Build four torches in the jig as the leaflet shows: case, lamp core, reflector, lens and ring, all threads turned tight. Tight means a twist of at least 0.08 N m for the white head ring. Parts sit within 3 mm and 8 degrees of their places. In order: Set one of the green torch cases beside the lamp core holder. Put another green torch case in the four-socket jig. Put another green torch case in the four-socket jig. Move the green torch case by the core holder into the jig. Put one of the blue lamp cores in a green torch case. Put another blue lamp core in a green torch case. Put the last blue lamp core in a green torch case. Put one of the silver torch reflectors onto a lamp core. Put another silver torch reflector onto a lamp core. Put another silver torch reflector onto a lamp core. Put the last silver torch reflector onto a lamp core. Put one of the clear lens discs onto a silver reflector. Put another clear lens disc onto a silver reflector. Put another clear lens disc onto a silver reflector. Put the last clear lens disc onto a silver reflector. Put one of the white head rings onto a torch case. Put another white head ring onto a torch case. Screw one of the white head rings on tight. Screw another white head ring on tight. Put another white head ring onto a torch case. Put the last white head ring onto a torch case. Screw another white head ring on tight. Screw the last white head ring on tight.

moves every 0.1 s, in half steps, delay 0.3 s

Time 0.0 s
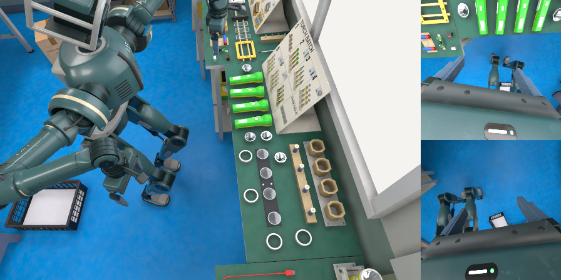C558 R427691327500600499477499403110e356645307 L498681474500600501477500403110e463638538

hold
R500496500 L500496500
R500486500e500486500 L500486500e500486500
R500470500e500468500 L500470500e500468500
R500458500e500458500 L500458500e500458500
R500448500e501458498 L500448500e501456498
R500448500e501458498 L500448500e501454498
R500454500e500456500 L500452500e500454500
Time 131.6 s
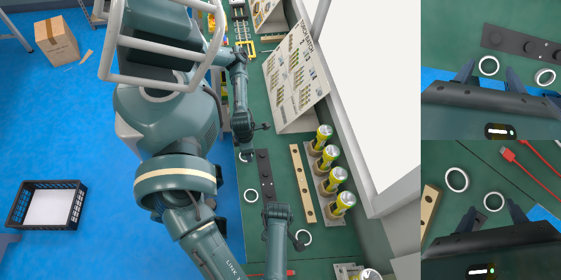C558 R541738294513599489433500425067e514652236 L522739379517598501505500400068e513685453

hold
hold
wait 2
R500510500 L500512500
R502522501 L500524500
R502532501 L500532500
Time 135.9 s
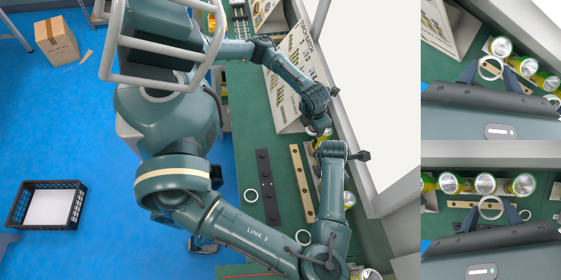C558 R587702337527596511536501407054e543637264 L584703382526596513543501410054e536663439

R504500501500498500500
hold
hold
hold
hold
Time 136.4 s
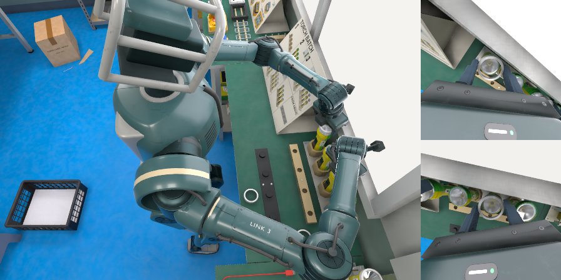C558 R594702339527595515546500411054e544638267 L592702383527595514546500411054e537662437

hold
R498508499 L500510500
R498516499 L498518499501500498500
R498516499497500500500 L498520499
R500512500 L500514500
R502508501500500500500 L502510501
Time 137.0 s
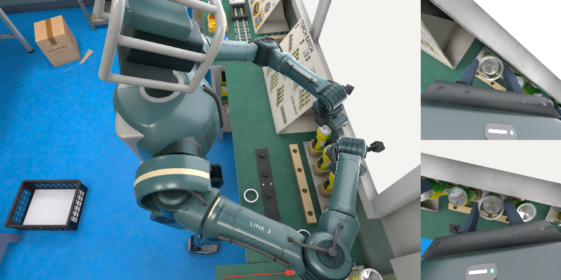C558 R594703339527595515546500411054e544638267 L592704383528595515546500411054e537663437

R503504502 L503504502499500502500
R504502501497500505500 L503502500495500507500
R503504502494500513500 L502502501494500513500
R502504501491500516500 L502506501491500516500
R500506500491500516500 L500508500491500516500e502494497
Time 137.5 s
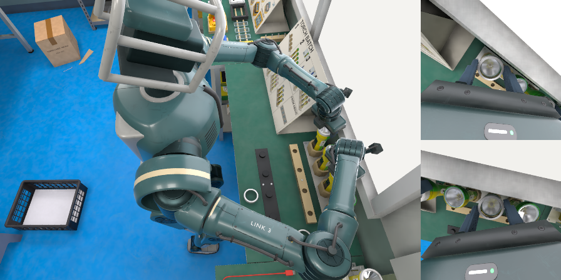C558 R594705339526596513546500411054e544639268 L592707383526596514546500411054e536664437

R500508500 L498510499495500511500
R498512499498508503500 L498510499498508503500
R498508499500548500500 L498508499500548500500
R498502499500590500500 L500502500500590500500
R500502500500610500500 L500502500499610502500
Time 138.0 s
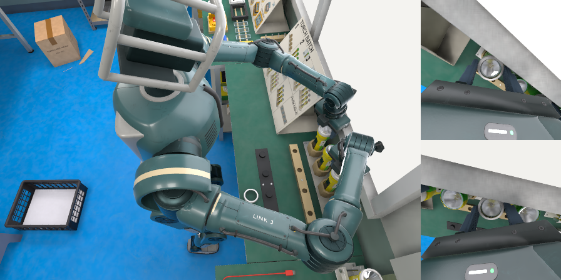C558 R595708339516598507544500410054e546640273 L592709383516598508544500410054e537663436

R500502500500606500500 L500502500500606500500
R500500500500568500500 L500502500502568501500
L500502500502526501500
hold
hold
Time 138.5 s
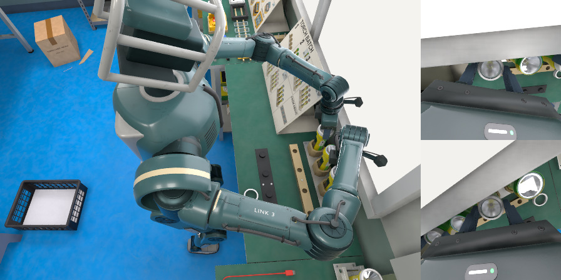C558 R594708339516598493465499406054e548640280 L592709382517598494465500406054e535662443

R500500500502454501510 L499502502500452500510e506498492
R500500500502406501506 L499502502500404500506
R500500500502386501500 L500502500502386501500
R500500503500392500500 L500500500500392500500
R499502502501432498500 L499500502501432498500
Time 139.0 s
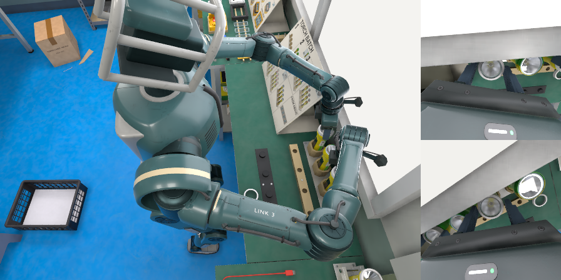C558 R594708339517599499496500400060e547640277 L592709383517598499496500400064e535662441

R500500500500484500492 L500500500501484498492
R500500497500544500500e505494511 L500498500500544500500
R500500500500590500500 L500500500500590500500
R500500500498612499500 L501500498500610500500
R501500498498608499500 L501500498500608500500
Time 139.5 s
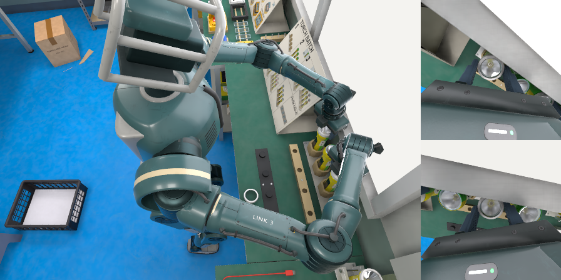C558 R594708339517598504524500403054e547640274 L592709383517598505524500403054e536664437

R501500498500568500500 L501500498500568500500
R501500498500516500506 L500500500500518500506e501492506
R500500500500456500500 L500500500500456500500
R500500500500410500500 L499500502500410500500
R500500500500390500500 L500500500500388500500
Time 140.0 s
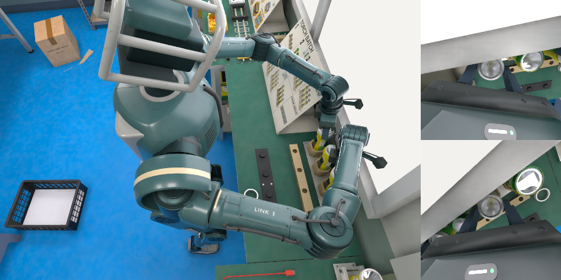C558 R594708339516598494465500406054e548640279 L592709382517598494465500406055e535661443

R499500502500394500500 L500500500500392500500
R499500502500432500500 L497500500500432500500e508502479
R500500500500482500492 L500500500500484500492
R500500500500542500500 L502500501500544500500
R500500500500590500500 L500502500500590500500
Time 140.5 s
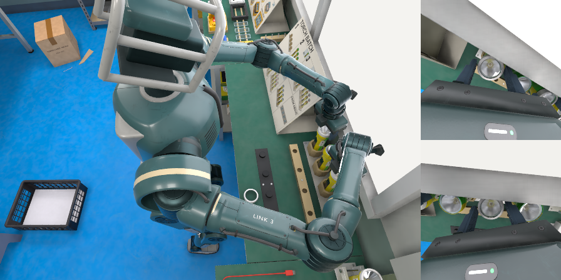C558 R594708339516598508545500411060e546640273 L592709382516598508545500411060e536664436

R500500500500612500500e509492529 L500500500500612500500
R501500498500608500500 L500500500500608500500
R500500497500568500500 L500500500500568500500
R498500499500516500506 L501500498500516500506
R500500500500456500500 L500500500502456501500
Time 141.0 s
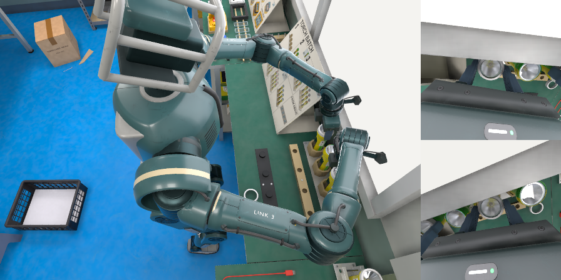C558 R594708339516598494467500405054e548639279 L592709382517598494467500406054e535661443

R502500501500410500500 L500500500502410501500
R500500500500390500500 L500500500501388498500e508508471
R499500502502394501500 L499500502501392498500
R499500502500432500500 L499500502500432500500
R502500501500482500492 L500502500500484500492
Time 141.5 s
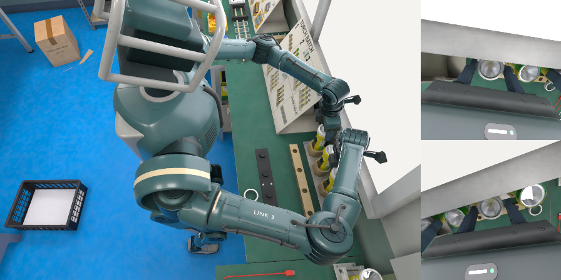C558 R594708339517598503517500402060e547639275 L592709382517598503518500402060e536663439

R500500500500542500500 L502502501500544500500
R500500500500590500500 L500500500500590500500
R500500500498612499500 L500500500500612500500
R501500498498608499500 L501500498500608500500e494484530
R500500497500568500500 L501500498500568500500
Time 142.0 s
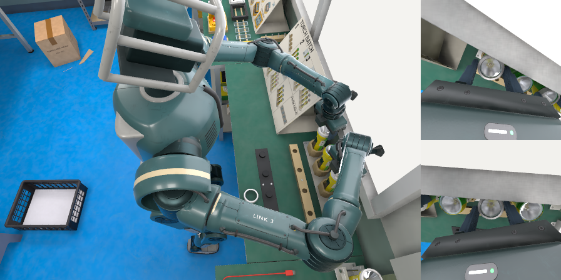C558 R594708339517598501504500400055e547639275 L592709382517598501503500400054e536663439

R500500497500518500505 L500500500500516500505
R500500500500456500500 L500500500500456500500
R500500500500408500500 L500500500500410500500
R500500500500388500500 L500500500500388500500
R499500502500394500500 L499500502501392498500e509508467
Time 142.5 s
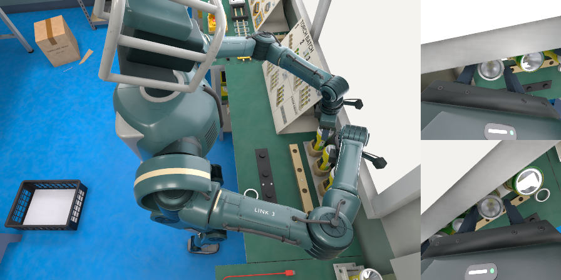C558 R594708339517598497486500401060e548640278 L592709382517598498486500401059e535661442

R499502502500434500500 L499500502501432498500
R500502500500484500493 L500500500500484500493
R502500501500542500500 L500502500499544502500
R500500500499590502500 L502500501500590500500
R500500500500612500500 L500500500500612500500
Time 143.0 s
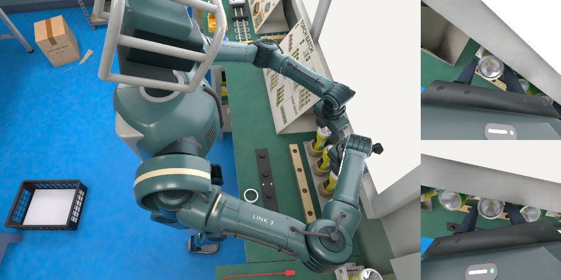C558 R594708339516598508544500410058e546640273 L592709382516598508544500410055e536663436

R501500498500606500500 L501500498500608500497
R501500498500568500497 L501500498500568500500
hold
L500500500500504500500
R500500500500500500500
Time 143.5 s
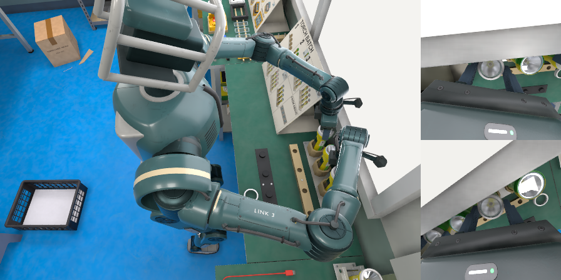C558 R594708339516599494465500406054e548640279 L592709382516598494465500406055e535662443

hold
hold
R500500500500452500505 L500500500500452500505e506498492
R500500500500404500500e492492473 L500500500500404500500
R500500500500386500500 L500500500501386498500
R499500502500394500500 L500500500501394498500
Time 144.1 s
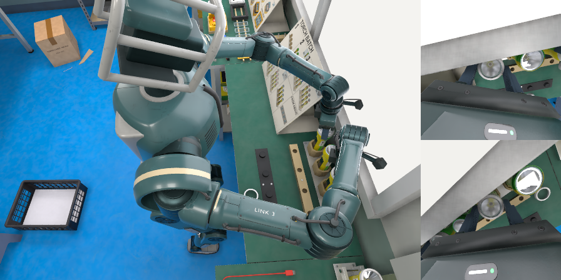C558 R594708339516599494467500406054e548640278 L592709382516598494467500406055e535661442

R499502502500434500500 L499502502500432500500
R500500500500484500493 L500500500500482500493
R501500498500544500500 L502500501500544500500
R501500498500590500500 L502500501500592500500
R500500500500610500500 L500500500500612500500
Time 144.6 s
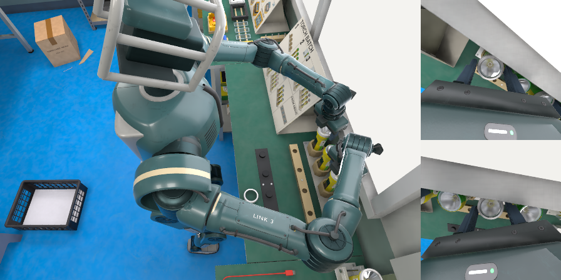C558 R594708339516598507545500411059e546640274 L592709382516598508545500411058e536663436

R500498500498606499500 L500500500500606500500
R501500498500568500500 L500500500500568500500
R501500498500518500506 L500500500502518501506
R500500500500456500500 L500500500502456501500e507500490
R499500502500408500500e494494477 L500500500500408500500
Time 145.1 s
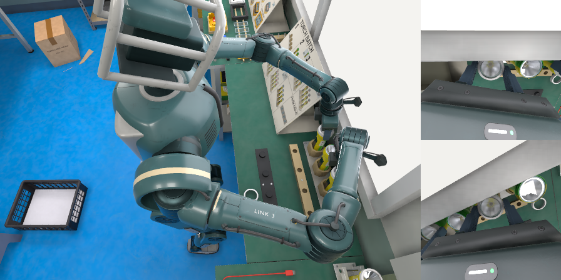C558 R594708339516598494468499405054e548640279 L592710382517598494468500405054e535661443

R500500500500388500500 L500500500501388498500
R500498500502394501500 L500500500500394500500
R500500500502432501500 L500502500500432500500
R500500503500482500492 L500500500500482500492
R499500502500544500500 L499500502500544500500
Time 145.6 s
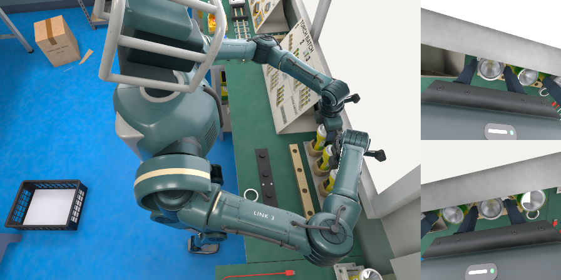C558 R594708339517598504527499404060e547639274 L592710382517598505527500404060e536663437

R500500500500592500500 L500500500500592500500e494486533
R501500498498612499500 L500500500500612500500
R501500498498606499500 L500500500500606500500
R500500497500568500500 L500500500500568500500
R498500499500518500506 L501500498500518500506
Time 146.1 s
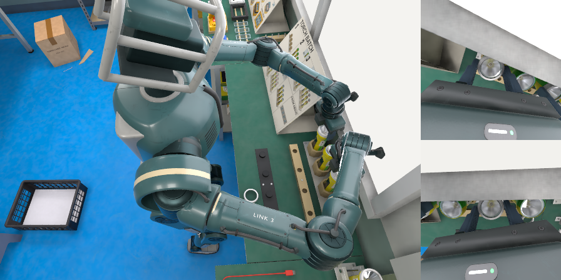C558 R594708339517599501503500400054e548640277 L592710382517598501503500400054e536662441

R500500500500456500500 L501500498500456500500
R500500500500408500500 L500500500502410501500
R500500500500388500500 L499500502503388500500e509506470
R499500502500394500500 L499500502501392498500
R499500502500432500500 L499500502500432500500
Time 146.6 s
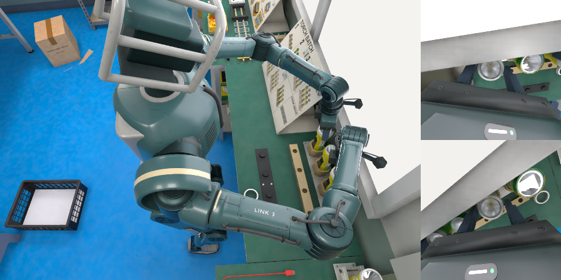C558 R594708339517598499497500400060e547640276 L592710382517599499496500400060e535662441

R499500502500482500492 L500502500500484500492
R502500501500544500500 L502500501500544500500
R500502500500592500500 L500500500500590500500
R501500498500612500500 L501500498500612500500
R501500498500606500500e510494531 L501500498500608500500e495482528
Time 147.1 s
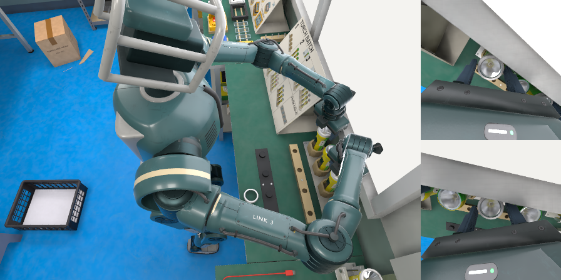C558 R594708339516598506533500406055e547640274 L592710382516598506533501406055e536663437

R501500498500568500497 L500498500500568500500
R501500498500518500505 L500498500500516500505
R500500500500456500500 L500500500500456500500
R500500500500410500500 L500500500500410500500
R500500500500388500500 L500500500500388500500
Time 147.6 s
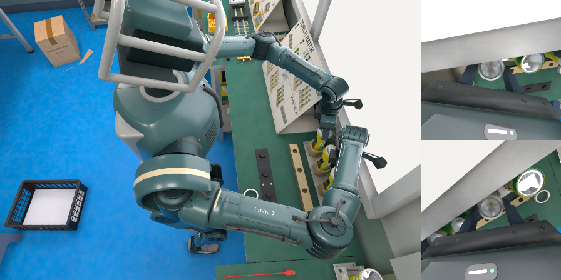C558 R594708339516599494465500406057e548639279 L592710382516598494465500406054e535660443

R499500502500392500500 L500500500501392498500
R499502502500432500500 L499502502501432498500
R499500502500484500492 L499500502500484500493
R500500500500544500500 L502500501500544500500e500488517
R500500500500590500500 L503500500500590500500
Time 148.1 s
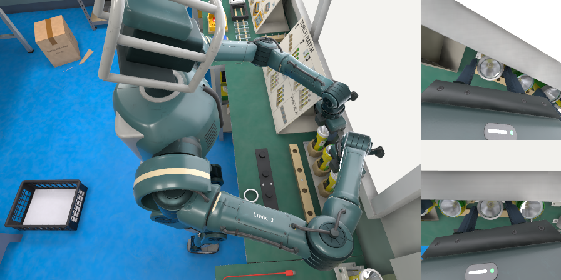C558 R594709339516599507542499409060e546639274 L592710382516598508542500409059e536664436

R501500498500610500500 L500500500500612500500
R501500498500608500500 L500500500500608500500
R501500498500568500500 L500500500500568500497
R500500500498526499500
L501500498502504501500
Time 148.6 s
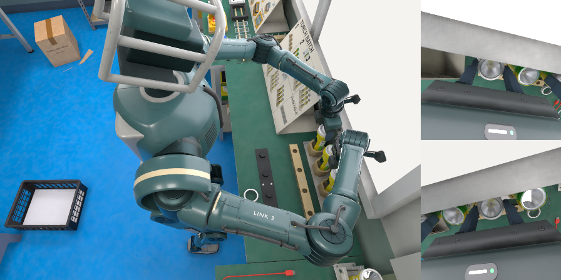C558 R594709339516599495474500404054e548640279 L592710382517598495473500404055e535661443

hold
R501500498500498500500 L500500500
hold
hold
hold
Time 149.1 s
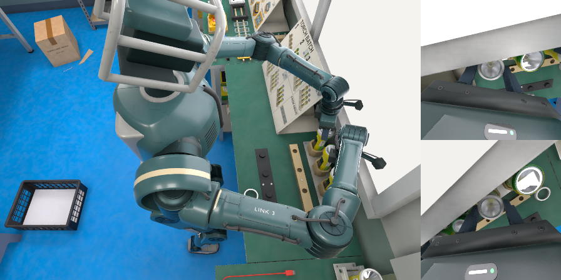C558 R594709339516598493463500407054e548640280 L592710382516599494463500407055e535661443

hold
hold
L499500502
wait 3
R500500500500454500505 L500500500500452500505
R500500500500406500500 L499500502500404500500e507506480
R500500500500386500500 L500500500501386498500
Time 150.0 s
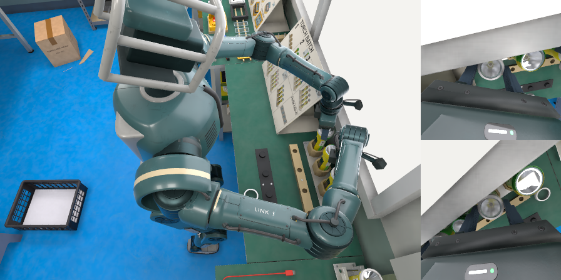C558 R594709339516598494463500407054e548640280 L592710382516599494463500407055e535661443

R499500502500392500500 L500500500501394498500
R499500502500432500500 L500500500500434500500
R499500502500484500493 L500500500500482500493
R500500500500544500500 L500500500500544500500
R500500500500590500500e508492523 L500500500500592500500
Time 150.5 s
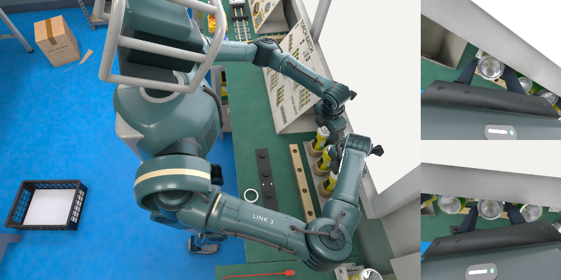C558 R594709339516598507545500411059e546640273 L592710383516598508544500410060e537664437

R501500498500610500500 L500500500500612500497
R501500498500606500500 L501500498500606500500
R501500498500568500500 L501500498500568500500
R500500500500518500506 L500500500500518500506
R500500500500458500500 L500500500500456500500e506498492
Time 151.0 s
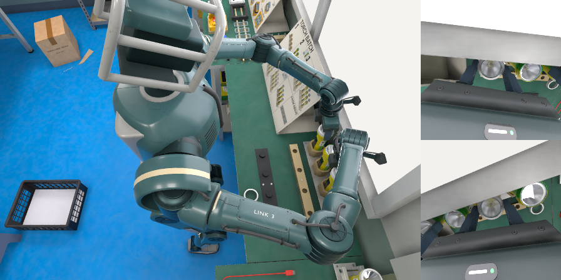C558 R594709339517598496474500403054e548639278 L592710382517598495473500404053e535662443

R500500500500410500500 L500500500502408501500
R500500500500388500500 L502500501500388500500
R499500502500392500500 L500500500500394500500
R499500502500432500500 L499502502501432498500
R500500500500484500492 L499500502501484498493
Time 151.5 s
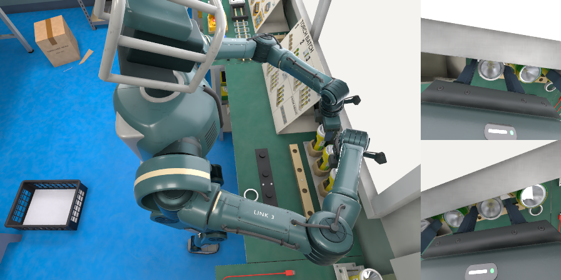C558 R594709339517598504527500404060e547640275 L592710383517598505527500404059e536662439

R500500500500544500500 L500500500500544500500
R500500500500590500500 L500500500499590502500e495482531
R500500500500610500500 L501500498500612500500
R501500498500608500500 L501500498500608500500
R501500498500570500500 L500500500500568500500
